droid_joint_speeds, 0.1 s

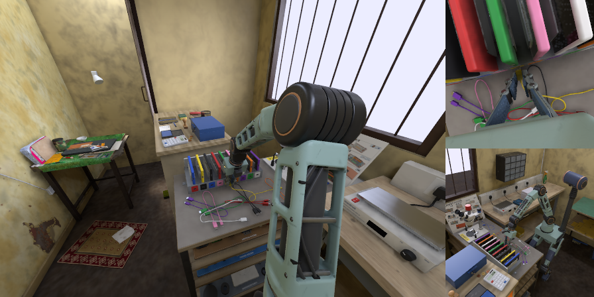R joints 38 22 28 109 -11 32 -6, 558 -116 869, 34 0 -94, 0 -100 0, 15. Torso joints 228. Base. Camera 6 107 1391, 83 -27 -48, -31 -95 0

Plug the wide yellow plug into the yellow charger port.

[-0.05, 0.06, -0.02, -0.08, -0.03, 0.02, 0.03, 1.00, 0.000, 0.000, 0.000, 0.00]
